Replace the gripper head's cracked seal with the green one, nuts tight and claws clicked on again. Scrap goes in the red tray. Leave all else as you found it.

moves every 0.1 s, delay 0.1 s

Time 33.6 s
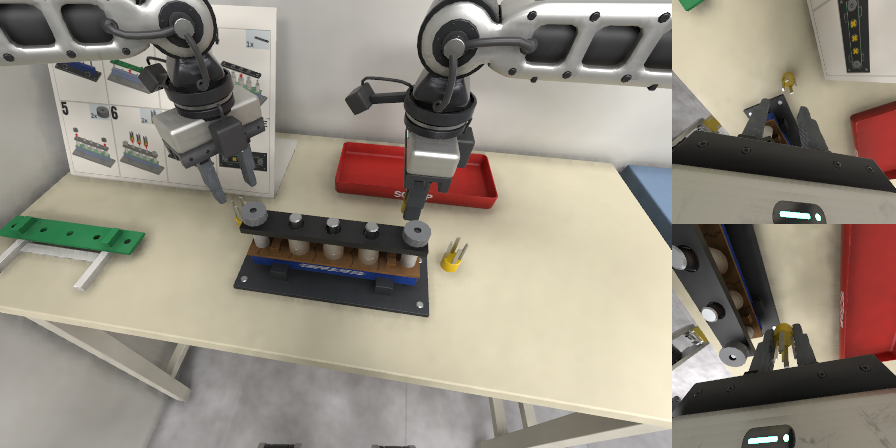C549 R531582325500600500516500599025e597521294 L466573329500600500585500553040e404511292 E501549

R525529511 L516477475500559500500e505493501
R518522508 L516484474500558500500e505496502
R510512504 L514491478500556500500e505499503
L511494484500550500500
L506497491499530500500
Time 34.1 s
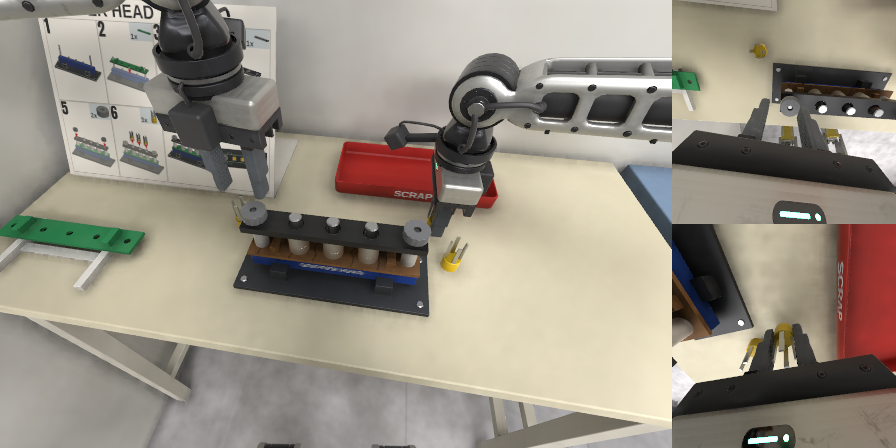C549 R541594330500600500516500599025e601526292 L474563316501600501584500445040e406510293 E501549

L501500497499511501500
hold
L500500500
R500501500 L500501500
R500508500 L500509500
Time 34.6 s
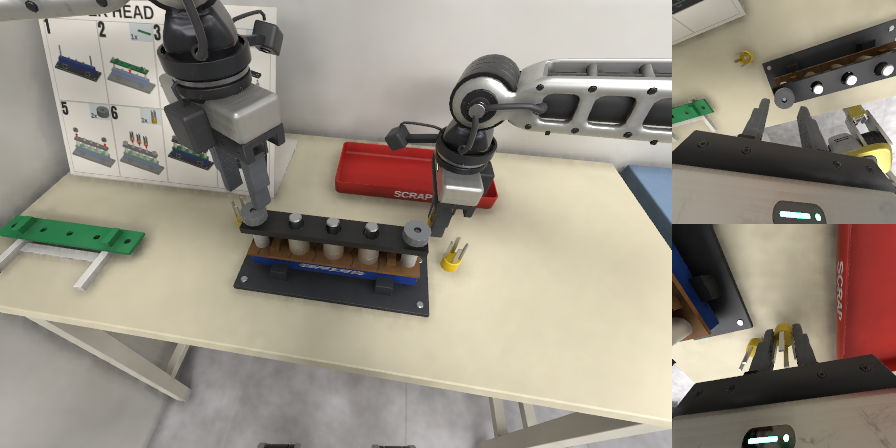C549 R541594330500600500516500599025e601526292 L475564315500600500578500437040e406510293 E501549

R500515500 L500517500
R499514500 L500520500
R500509501 L500518500
L500514500
R500501500 L500509500
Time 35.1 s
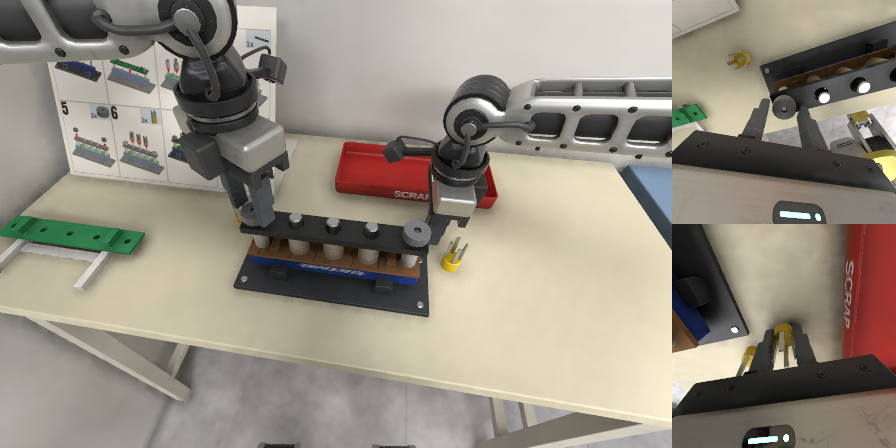C549 R541599330500600500516500599025e600529292 L475573315500600500578500437040e406514294 E501549

L500504500
R500500500
hold
hold
R500500500500500500515
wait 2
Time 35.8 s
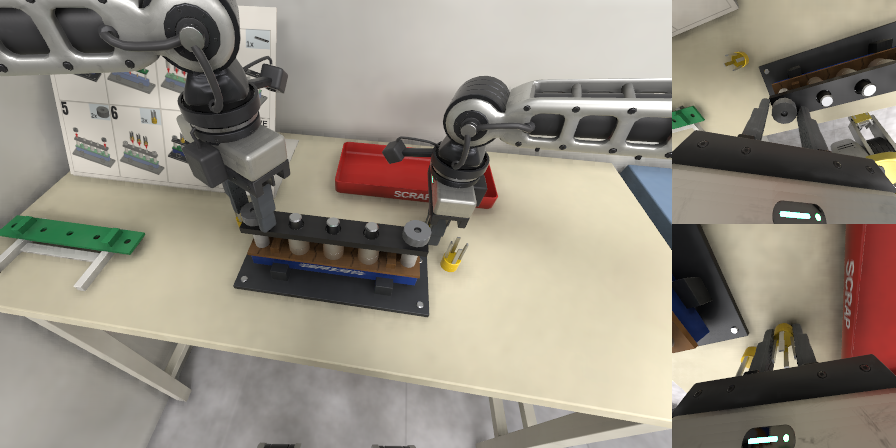C549 R541599330500600500516500599040e600529292 L475573315500600500578500437040e406515295 E501549

hold
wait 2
R500489500
R500478500
R500467500
R500463499500503500500
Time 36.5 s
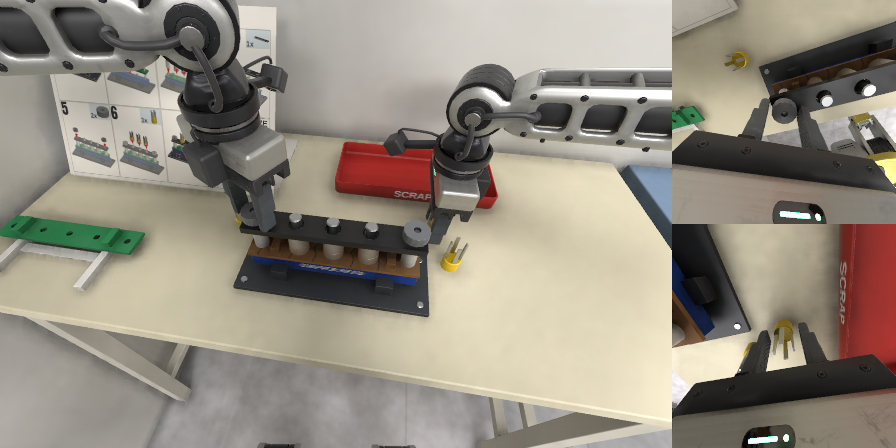C549 R541593330500600500516500599040e601525292 L475573315500600500578500437040e406515295 E501549

R499469498500516500500
R498478497500532500500e499487499
R495480493499546500500e498485499
R492477489499555500500
R490476486500559500500 L500500500
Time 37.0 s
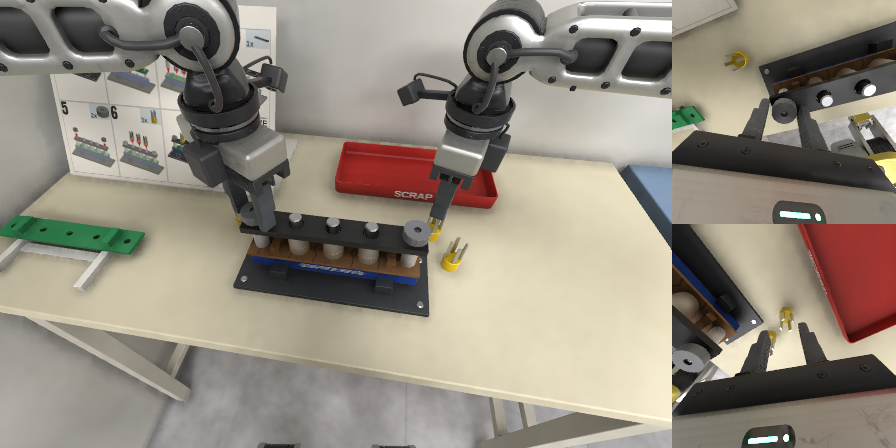C549 R539577327500600500571500570040e601517291 L475573315500600500578500437040e406515294 E501549

R489477485500559500500
R488479483500559500500
R487481482500560500500e496481498
R486484480500560500500e494480498
R485488479500559500500e493482499
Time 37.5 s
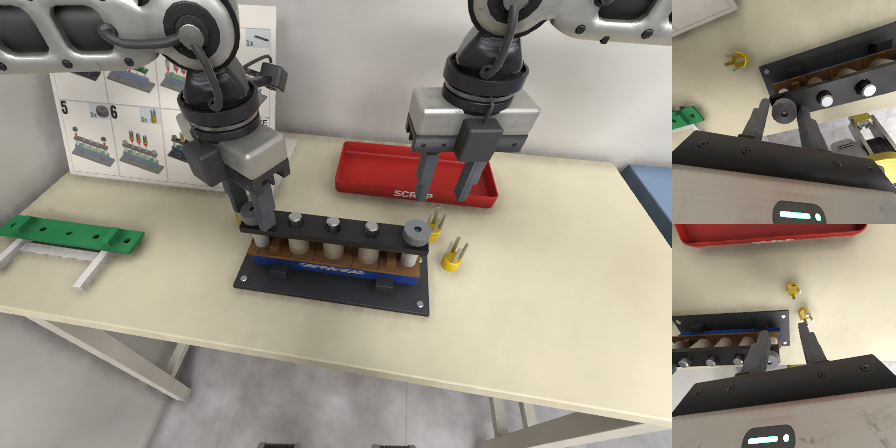C549 R533567319500600501598500480040e599508290 L475573315500600500578500437040e406515295 E501549

R485492479499556500500e492485500
R486494480499553500500e492486500
R489496484500545500500e493487499
R492497488500535500500
R496499494500520500500
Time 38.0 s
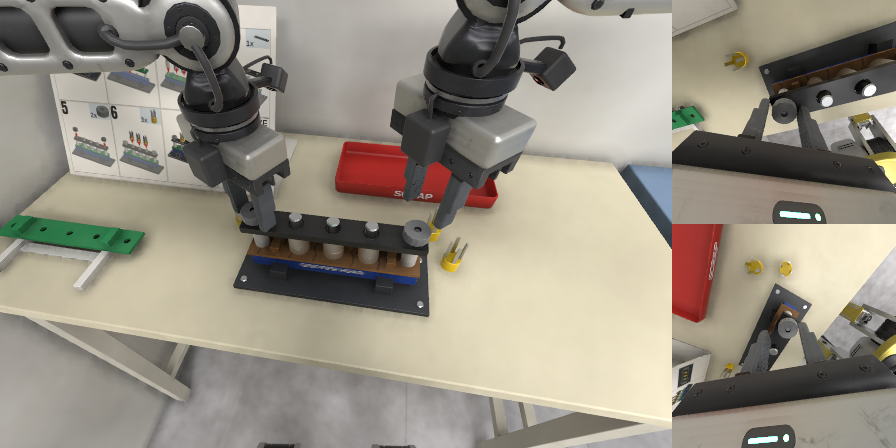C549 R526563309501600500542500409040e595501290 L475573315500600500578500437040e406515295 E501549

R498500498
hold
hold
R500513501500514501500
R500526501500526501500
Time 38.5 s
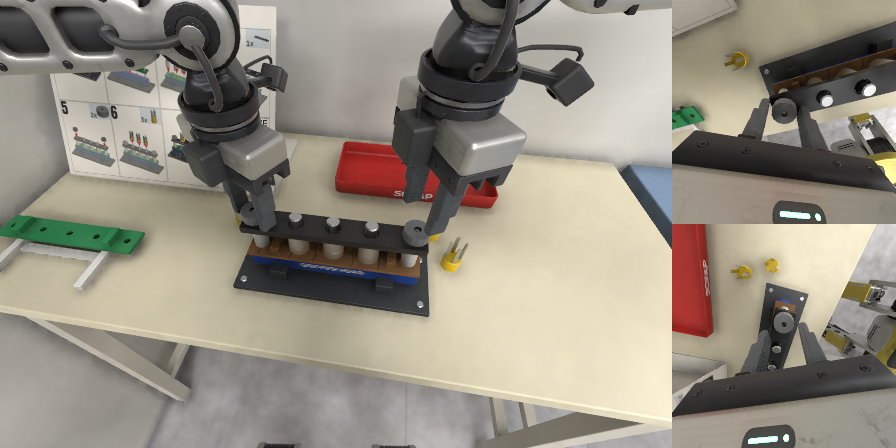C549 R525565308500600500524500403040e595501290 L475573315500600500578500437040e406515295 E501549

R501526501499520500500
R500517500
R500508500500501500500
hold
hold
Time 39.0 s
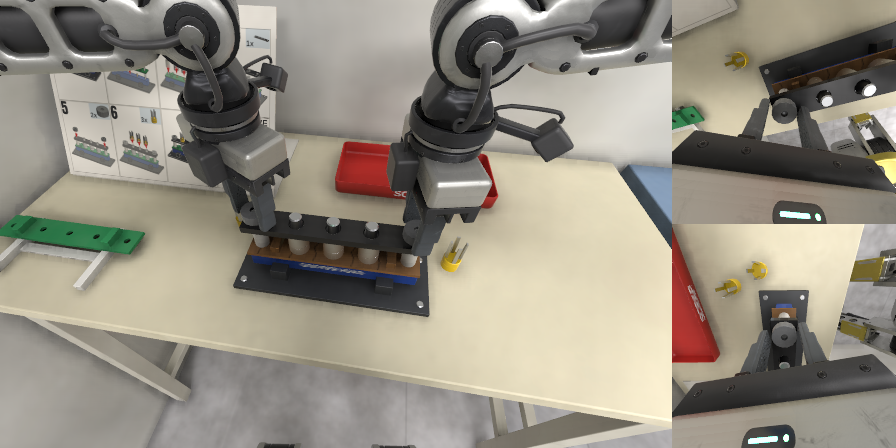C549 R525573308500600500506500400040e594504291 L475573315500600500578500437040e406515295 E501549

hold
R500500500500500500460 L500500500500500500460
hold
hold
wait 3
R500500501501475500500 L500500500500475500500e500495499
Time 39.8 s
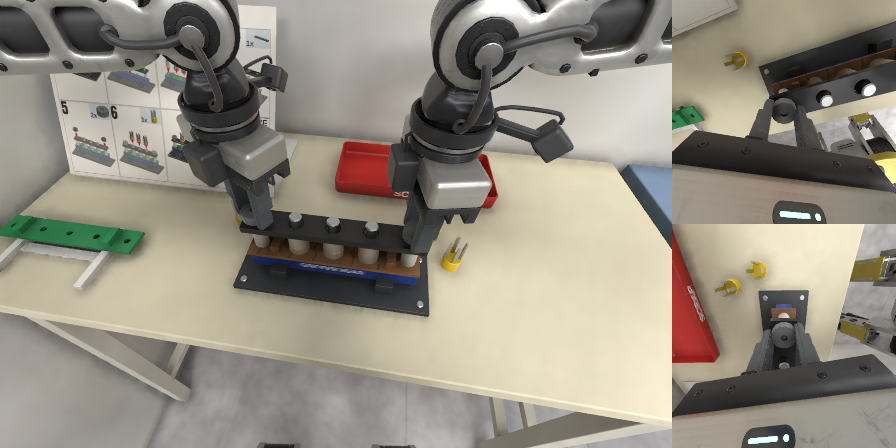C549 R525573308500600499507499400030e594504291 L475573315500600500578500437030e406515295 E501549

R500500501501451500500 L500500500500450500500
R500499501500440500500 L500500500500440500500
R500499501500439500500 L500500500500439500500e500492498
R500499501500439500500 L500500500500439500500
R500499501500439500500e502505501 L500499500500439500500
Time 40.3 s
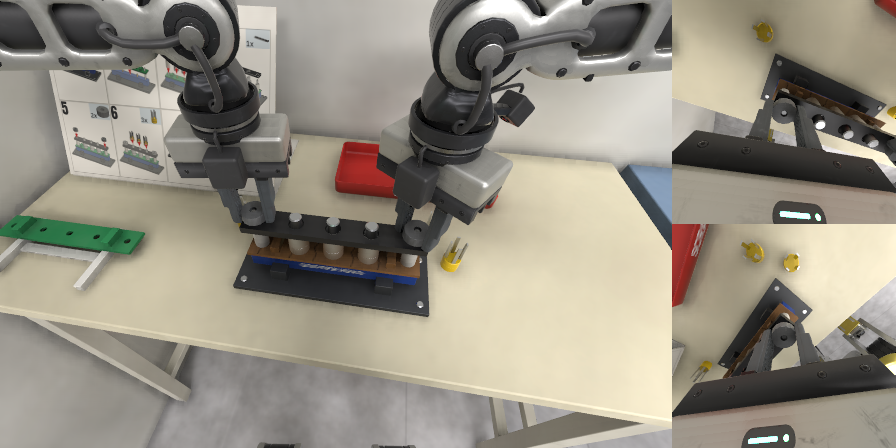C549 R525573308500600500588500453030e595509293 L475573315500600500594500534030e406511294 E501549

R500499501500439500500 L500499500500439500500
R500499501500439500500 L499499500500439500500
R500499501500439500500 L499499500500439500500e500491497
R500499501500439500500 L499499500500439500500
R500499501500439500500e503504500 L499499500500439500500
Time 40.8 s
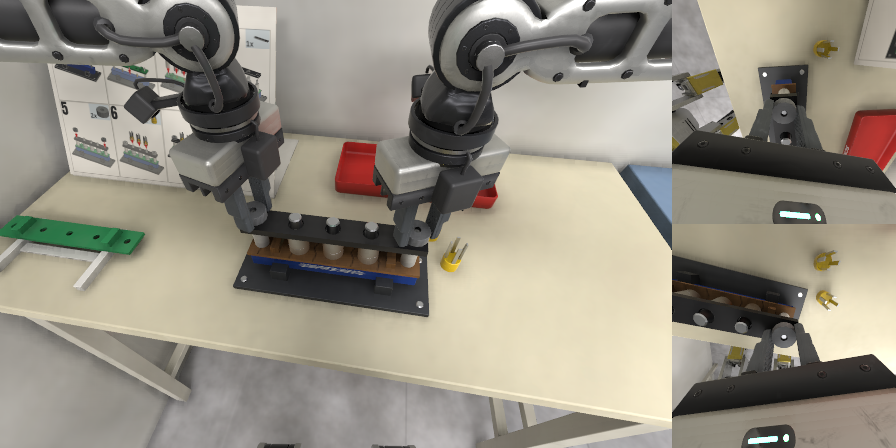C549 R525573308500600500581500559030e595513293 L475573315500600500511500599030e407508293 E501549

R500499501500439500500 L499499500500439500500
R500498501500439500500 L499499500500439500500e503490498
R500498501500439500500 L499499500500439500500
R500498501500439500500 L499499500500439500500
R500498501500439500500 L499498500499439500500e503489497
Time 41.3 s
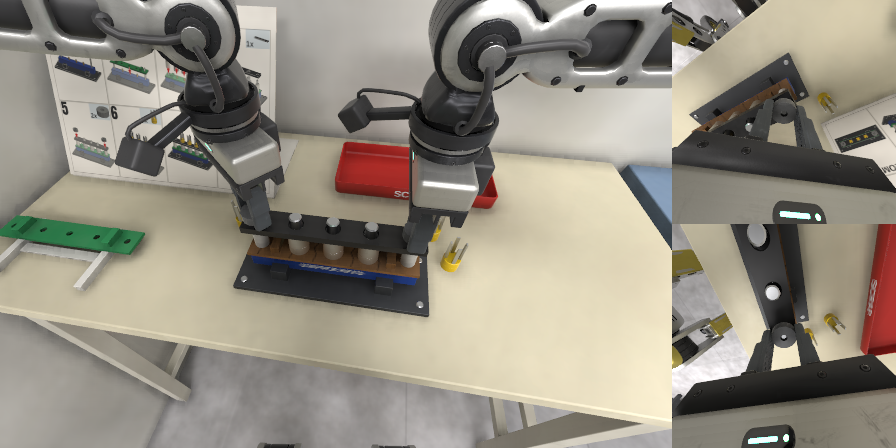C549 R525573308500600500482500598030e596516294 L475573315500600501415500553030e408504292 E501549

R500498501500439500500 L499498499499439500500
R500498501500439500500e501503500 L500498499500439500500
R500498501500439500500 L500498499500439500500
R500498501500439500500 L500498499500439500500e505487496
R500498501500439500500 L500498499500439500500
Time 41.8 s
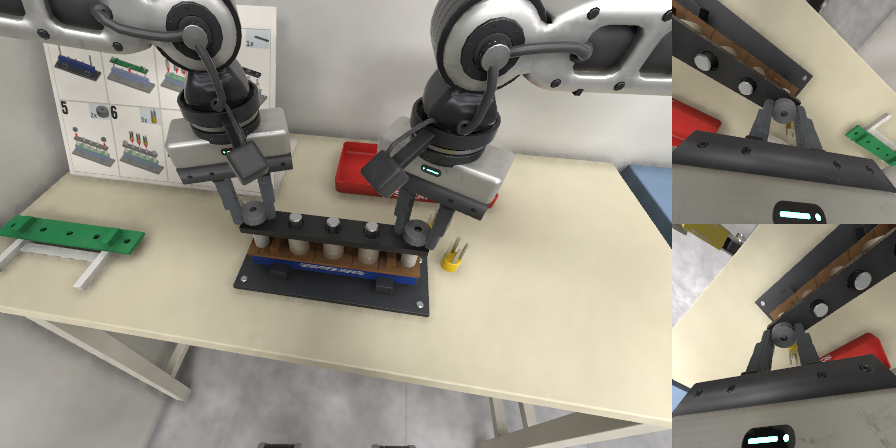C549 R525573308500600500403500526030e596519294 L475573315500600500415500447030e410497290 E501549

R500498501500439500500 L500498499500439500500
R500498501500439500500e498502501 L500498500500439499500
R500497501500443500500 L500498500500443499500
R500497501500464500500 L500498500500464500500
L500498500500486500500
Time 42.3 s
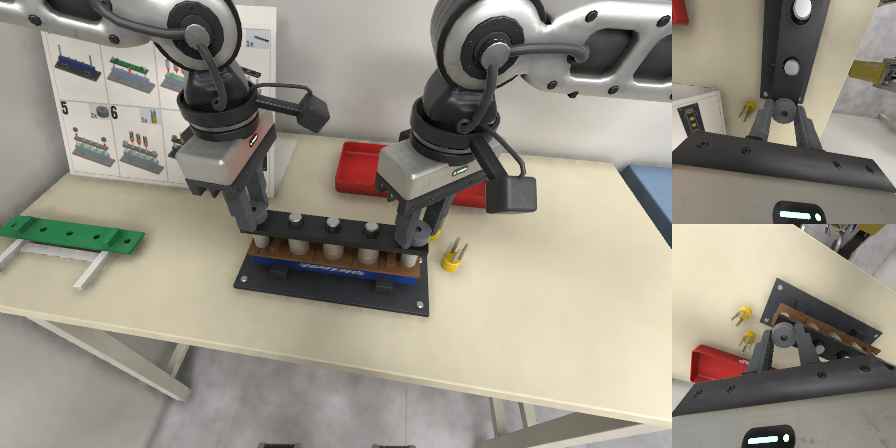C549 R525573308500600499422499437030e596521295 L475573315500600500494500400030e413492289 E501549

R500498501501498500500
hold
hold
R500498501501501500515 L500498500500500500514
R500498501501501500511 L500498500500500500511
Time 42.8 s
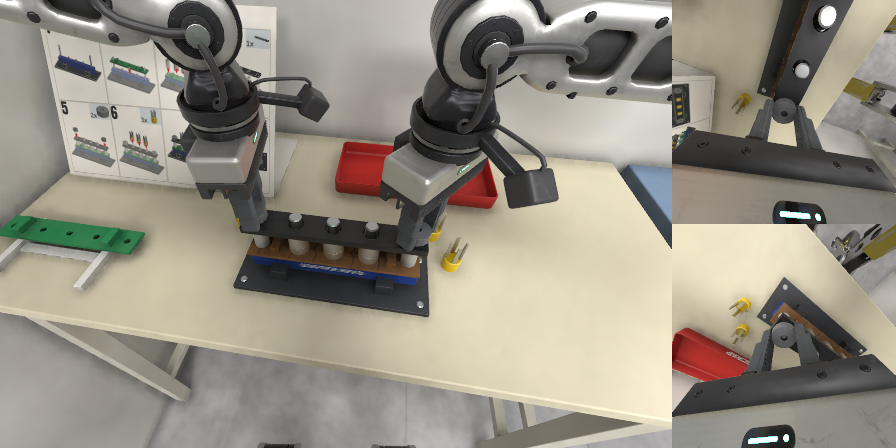C549 R525573308500600499426499433030e596521295 L475573315500600500499500400029e413492289 E501549

hold
R500499500500500500500
hold
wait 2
R500501499500525500500 L500500500500525500500e499503501
R500501500500550500500 L500500500500550500500
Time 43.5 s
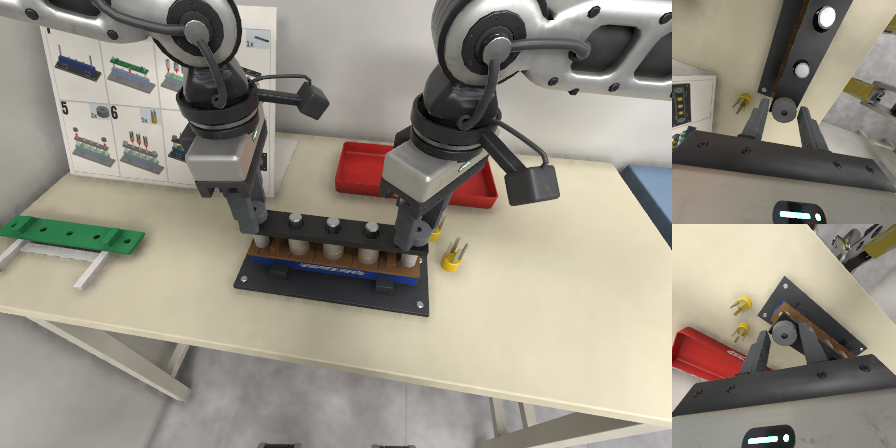C549 R525572308500600500423500436041e596521295 L475572315500600500495500400040e412493289 E501549

R500500500500560500500 L500500500500560500500
R500500500500561500500e500493499 L500500500500561500500
R500500500500561500500 L500500500500561500500
R500500500500561500500 L500500500500561500500e496509503
R500500500500561500500 L500501500500561500500
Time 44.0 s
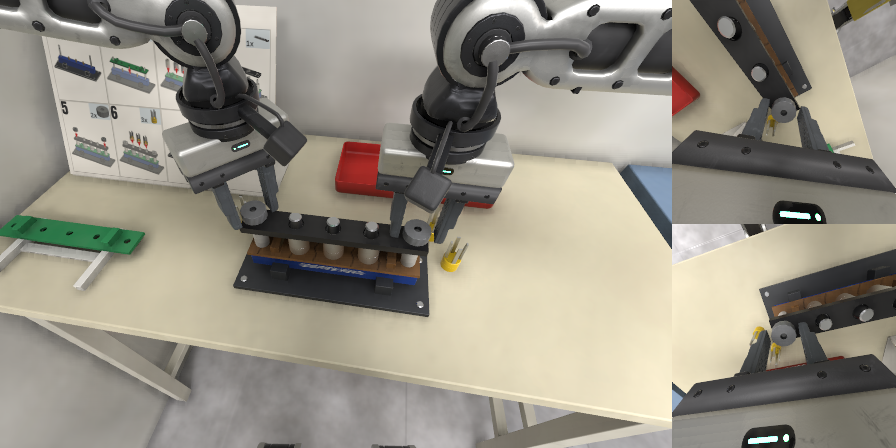C549 R525572308500600500408500540041e596518294 L475572315500600500409500459040e409499291 E501549

R500500500500561501500 L500500500500561500500
R500500500500561501500e500493498 L500500500500561500500
R500500500500561500500 L500500500500561500500
R500500500500561500500 L500500500500561500500e497507501
R500500499500561500500 L500501500500561499500
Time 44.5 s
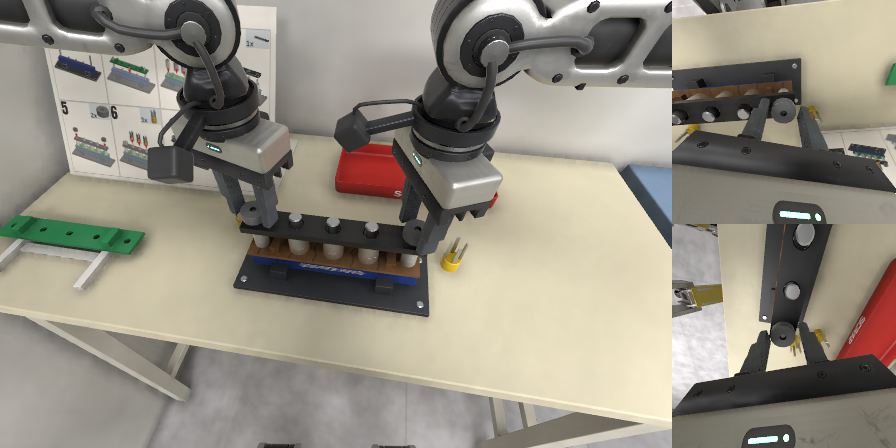C549 R525572308500600500496500600041e596515294 L475572315499600500423500564040e408504292 E501549

R500500500500560500500e501491498 L501500500500561499500
R500500500500560500500 L500501500500561500500
R500500500500561500500 L500500500501561500500
R500500500500561500500 L500500500500560500500e499506501
R500500500500561500500 L500500500500560500500
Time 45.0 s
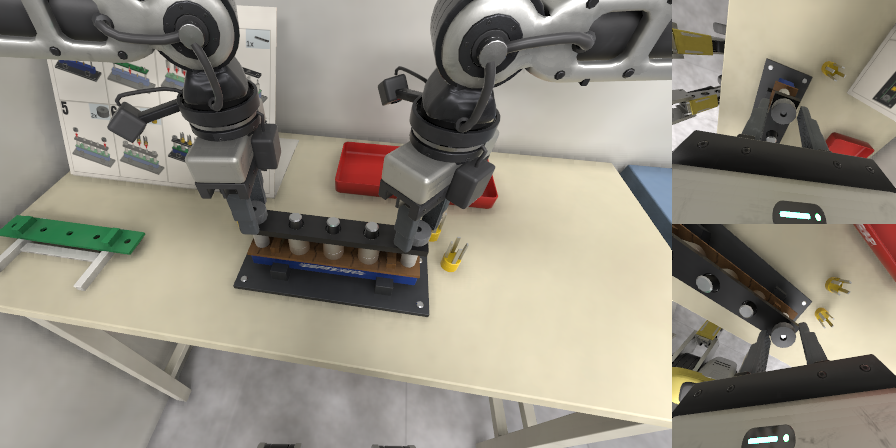C549 R525572308500600500593500537041e596511293 L475572315500600500535500594040e406509293 E501549

R500500500500561500500 L500500500500561500500
R500500500500561500500e498490498 L500501500500561500500e499506502
R500500500500561500500 L500501500500561500500
R500500500500561500500 L500500500500561500500
R499501500500561500500 L500500500500561500500e500505501
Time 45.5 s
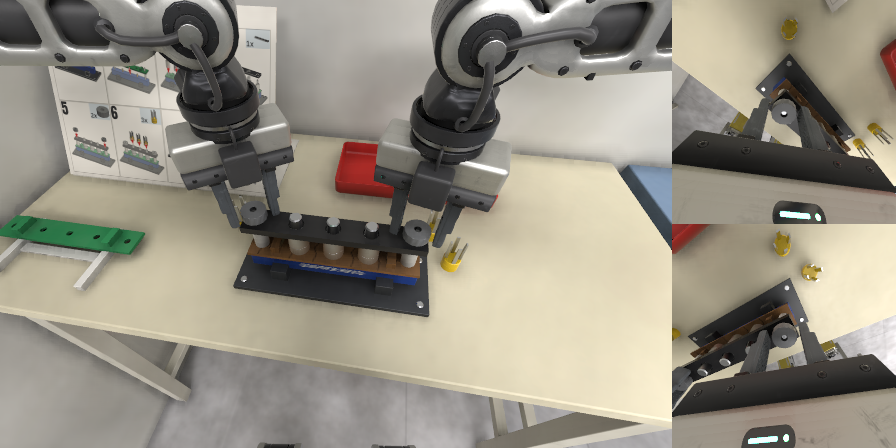C549 R525573308500600500581500441041e595507292 L475573315500600500598500520040e406513294 E501549

R500501500500561500500 L500500500500561500500
R500500500500556500500e498490497 L500500500501557500500
R500500500500536500500 L500500500500536500500
L500500500500514500500
R500500500500502500500 L500500500500502500500
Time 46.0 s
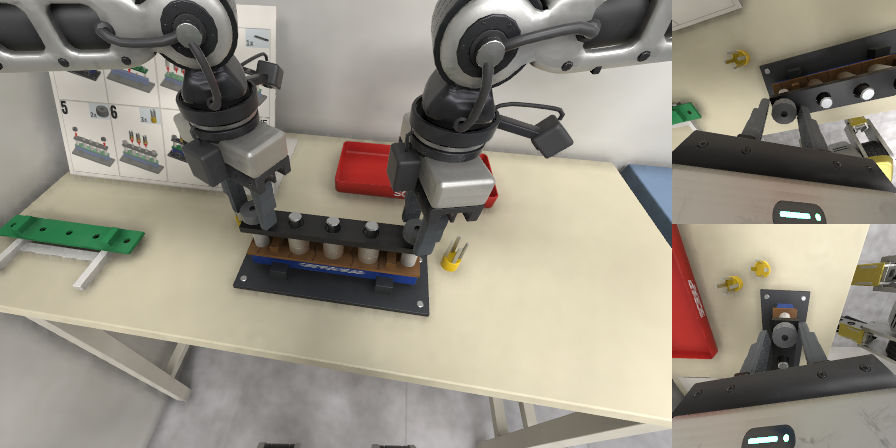C549 R525573308500600500507500400041e594503291 L475572315500600500578500437040e406515294 E501549

hold
R500500500500500500460 L500500500500499500460
L500500500
hold
hold
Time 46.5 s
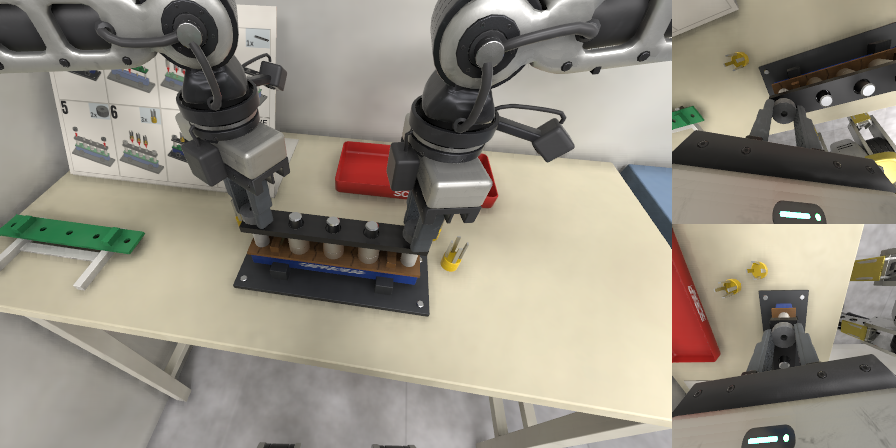C549 R525573308500600500506500400029e594503291 L475573315500600500578500437029e406515294 E501549

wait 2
R501499501500475500500 L500500500500475500500
R501499501500450500500 L500500500500450500500e501493499
R500499501500440500500 L500500500500440500500
R500499501500439500500 L500500500500440500500
R500499501500438500500 L500500500500439500500
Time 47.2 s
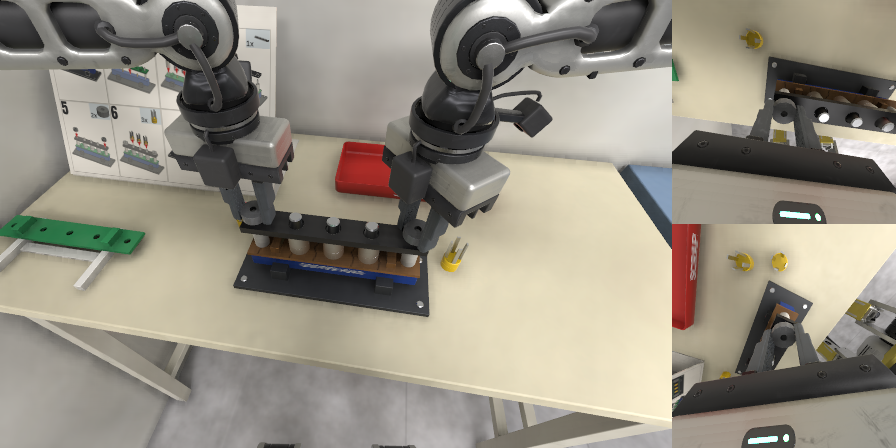C549 R525573308500600500568500426029e595508292 L475573315500600500600500501029e406513294 E501549

R500499501500438500500e502506501 L500499500500439500500e501491498
R500499501500439500500 L500499500500439500500
R500499501500439500500 L500499500500439500500
R500499501500438500500 L500499500500439500500e500492498
R500499501500438500500 L499499500500439500500
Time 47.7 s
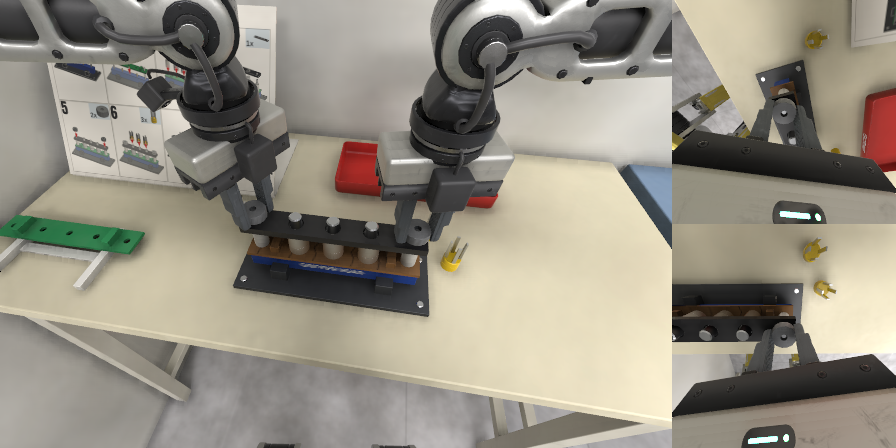C549 R525573307500600500592500540029e596512293 L475573315500600500532500595029e407509293 E501549

R500498501500439500500e500504501 L499499500500439500500
R500498501500439500500 L499499500500439499500e502490497
R500498501500439500500 L499499500500439499500
R500498501500439500500 L499499500500439499500
R499498501500439500500 L500499500500439499500
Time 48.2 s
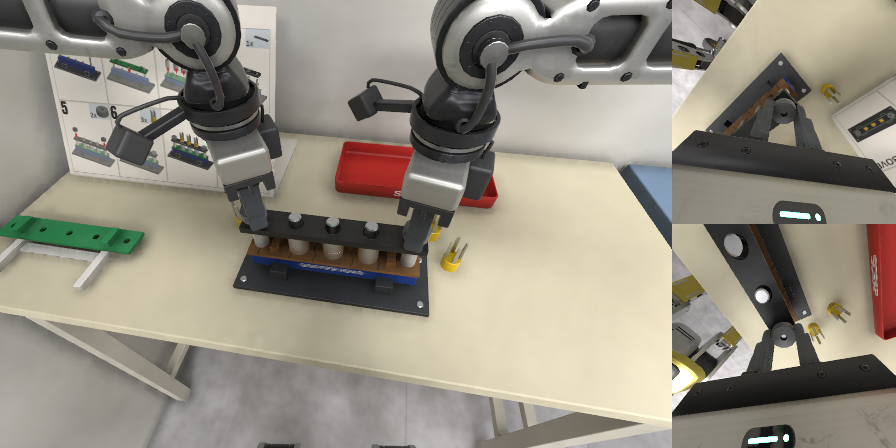C549 R525573308500600500515500599029e596515294 L475573315500600500437500578029e408504292 E501549

R499498501500439500500e500503501 L500498500500439499500e502488496
R499498501500439500500 L500498500500439499500
R499498501500439500500 L500498500500439499500
R499498501500439500500 L500498499500439500500
R500498500500439500500e500503500 L500498499500439500500e504487496
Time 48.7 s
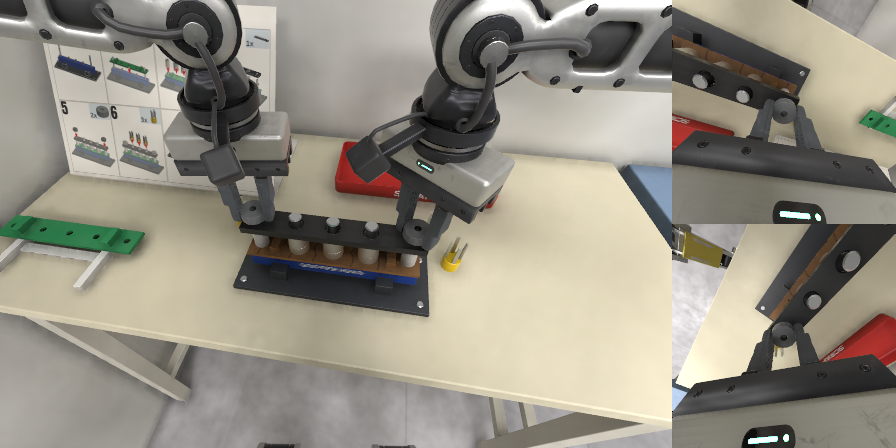C549 R525573308500600500418500557029e596518294 L475572315499600500403499478029e410499291 E501549

R500498500500439500500 L500498500500439500500
R500497500500439500500 L500498500500439500500
R500497500500439500500 L500498500500439500500
R500497500500443500500 L500498500500443500500
R500497500500464500500e500499500 L500498500500464500500e505489496
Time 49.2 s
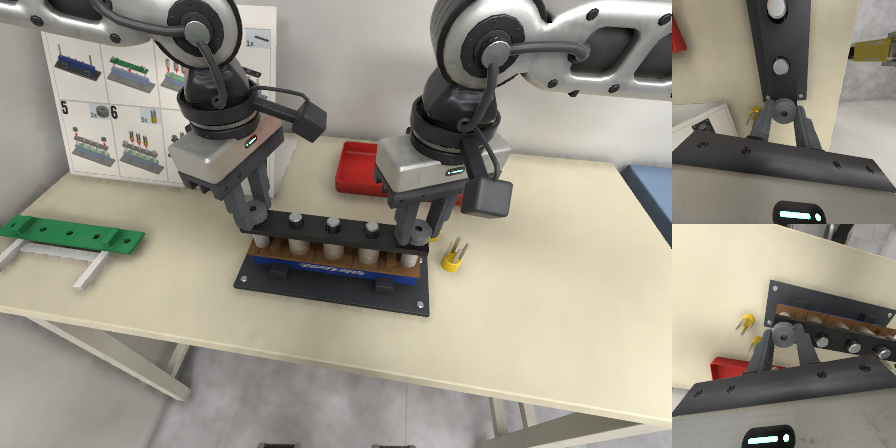C549 R525572308500600500413500451029e596521295 L475572315500600500477500403029e412493289 E501549

R500497500500486500500 L500498500500486500500
hold
hold
R500497500500500500515 L500498500500501500514
R500497500500500500512 L500498500500501500512
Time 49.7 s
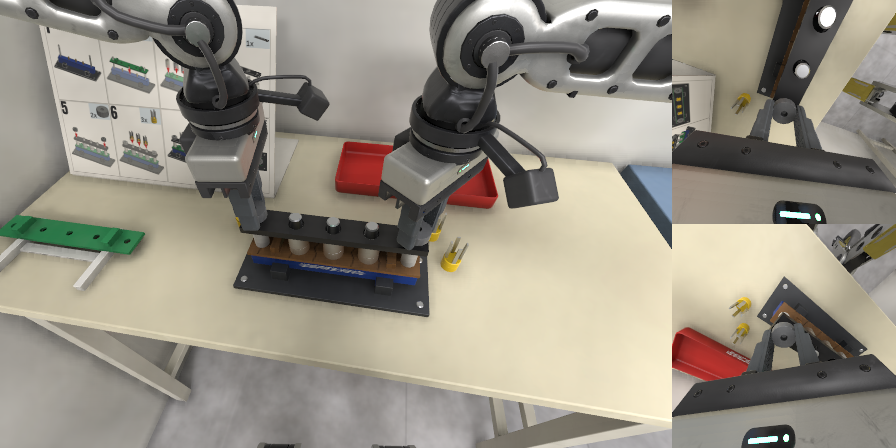C549 R525572308500600500425500433029e596521295 L475572315500600500499500400031e413491288 E501549

L500499499500500500500
hold
hold
R500501500
hold
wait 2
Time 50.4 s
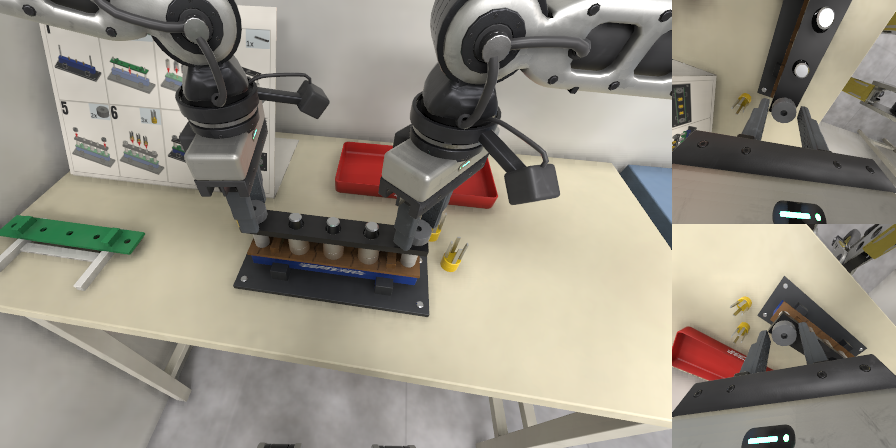C549 R525572308500600500425500433041e596521295 L475572315500600500499500400041e413491288 E501549

R500500500500525500500 L500500500500525500500
R500500500500550500500 L500500500500550500500
R500500500500560500500 L500501500500560500500
R500500500500561500500e500493499 L500501500500561500500
R500500500500561500500 L500500500500561500500
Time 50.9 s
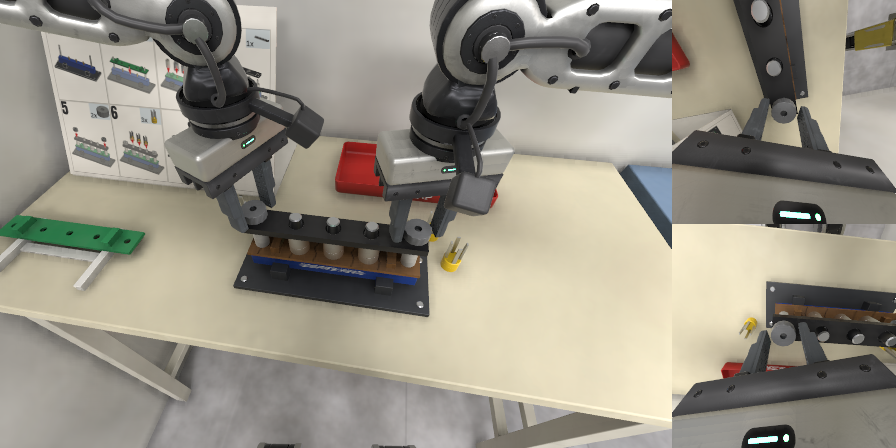C549 R525572308500600500400500507041e596519295 L475572315500600500427500431041e410497290 E501549

R500500500500561500500 L500500500501561500500
R500500500500561500500 L500500500501561500500e497508502
R500500500500561500500 L500500500500561500500
R500500500500561500500e501492498 L500500500500560500500
R500500500500561500500 L500501500500560500500
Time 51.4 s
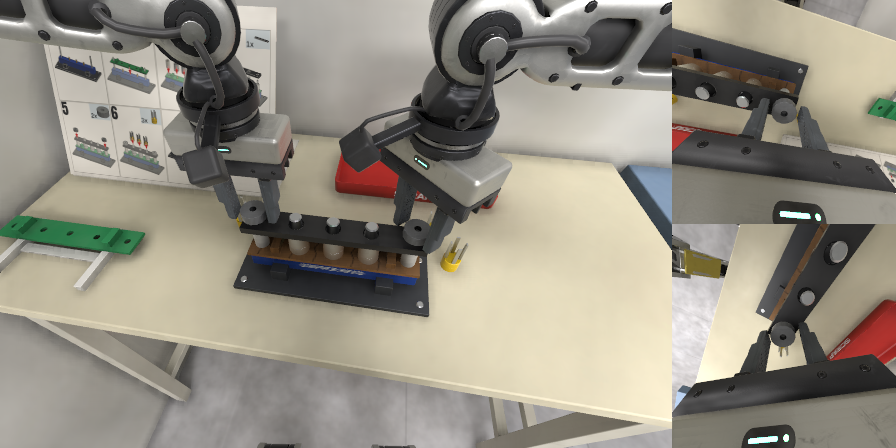C549 R525572308500600500474500596041e596516294 L475572315500600500411500545041e408502292 E501549

R500500500500561500500 L500500500500561500500e497508502
R500500499500561500500 L500500500500561500500
R500500500501561500500 L500500500500561500500
R500500500501561500500e500492498 L499501500500561500500e498508501
R500501500500560500500 L500500500500561500500
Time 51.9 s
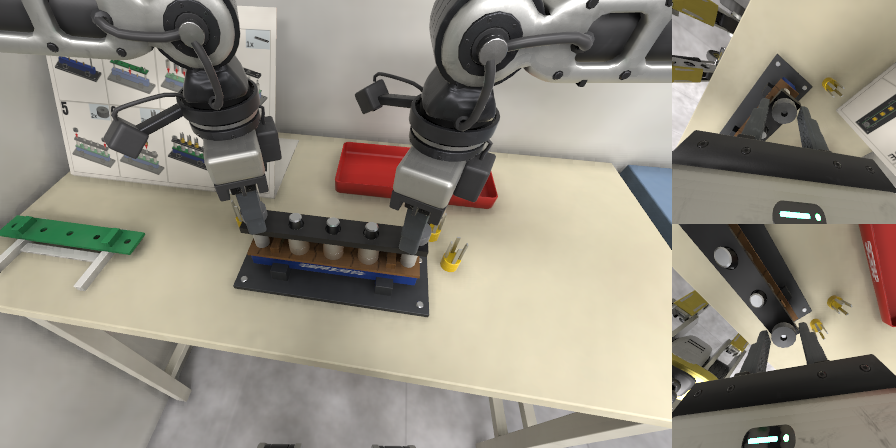C549 R525572308500600500575500566041e596512293 L475572315500600500502500600041e407507293 E501549

R500500500500560500500 L500500500500561500500
R500500500500561500500 L500500500500561500500e497507501
R500500500500561500500 L500500500500561500500
R500500500500561500500e499490498 L500500500500561500500
R500500500500561500500 L500501500500561500500
